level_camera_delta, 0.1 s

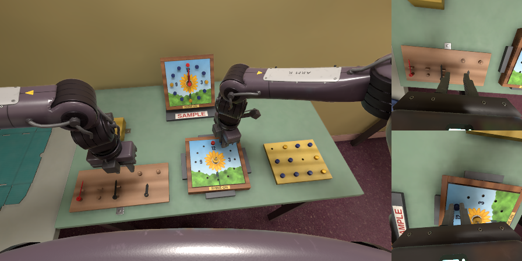R 102 608 353, 0 100 0, 31 0 -95, 13. L -216 547 226, 0 100 0, 99 0 10, 32. Base. Head 0 56. Camera 658, 0 83 56, 100 0 0

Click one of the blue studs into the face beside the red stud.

R500504500500500500487 L500500500500500500500 B500500500
